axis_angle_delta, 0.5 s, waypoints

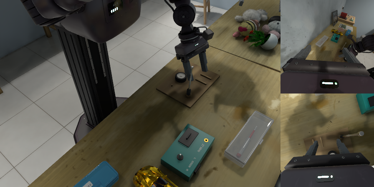R 401 67 69, 39 -10 -91, -25 -97 0, 64. L 502 251 270, 28 -88 -39, -94 -33 7, 110. Base. Camera 633 -543 619, -44 54 -72, 80 59 -5

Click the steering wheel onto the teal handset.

right position: -4.2 -0.1 1.0; rotation: 0.00 0.04 1.00 21.7
left position: 0.0 0.0 0.0; rotation: 0.58 -0.82 0.04 0.1
base: 0.0 0.0 0.0
